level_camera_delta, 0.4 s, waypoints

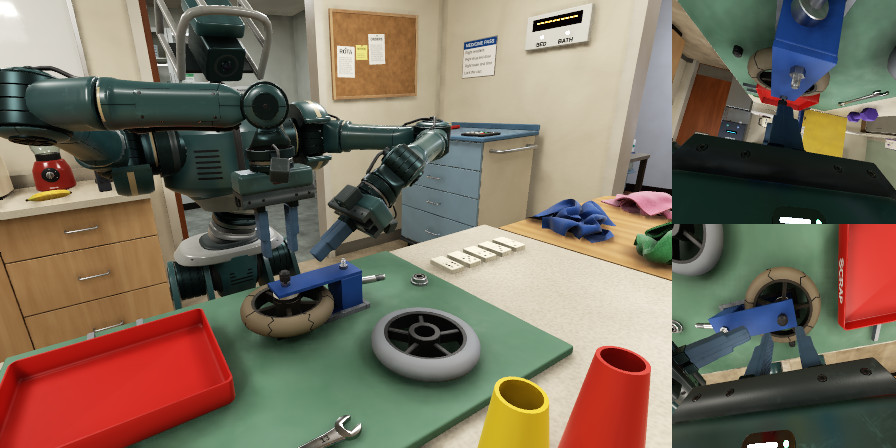R -98 210 539, 0 100 1, -87 0 -50, 32. L -38 233 563, -71 58 -40, 50 1 -87, 0. Base. Camera 360, -1 31 95, 100 5 0

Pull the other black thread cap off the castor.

R504504493499500500500 L494500497500500500501 B500500500
